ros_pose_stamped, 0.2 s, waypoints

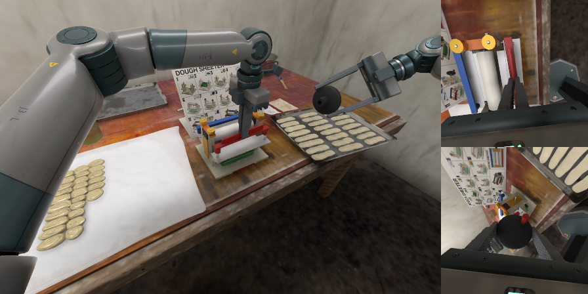R 652 -338 249, 6 84 -54, -67 -37 -65, 89. L 606 -80 156, 0 0 -100, -87 -50 0, 5. Base. Head 0 42. Camera 140 -3 515, 74 0 -67, 0 -100 0
right_pose: {position: {x: 0.6522, y: -0.3379, z: 0.2487}, orientation: {x: -0.814, y: 0.326, z: 0.149, w: 0.457}}
right_gripper: {position: 0.0886}
left_pose: {position: {x: 0.6061, y: -0.0798, z: 0.1556}, orientation: {x: -0.866, y: 0.500, z: 0.000, w: 0.000}}
left_gripper: {position: 0.0051}
base: {forward: 0.0000, left: 0.0000, turn_left: 0.000}
head: {pan: -0.001, tilt: 0.732}

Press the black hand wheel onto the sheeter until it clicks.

right_pose: {position: {x: 0.6522, y: -0.3378, z: 0.2489}, orientation: {x: -0.814, y: 0.326, z: 0.149, w: 0.457}}
right_gripper: {position: 0.0786}
left_pose: {position: {x: 0.6052, y: -0.0809, z: 0.1516}, orientation: {x: -0.866, y: 0.500, z: 0.000, w: 0.001}}
left_gripper: {position: 0.0000}
base: {forward: 0.0000, left: 0.0001, turn_left: 0.000}
head: {pan: -0.003, tilt: 0.732}
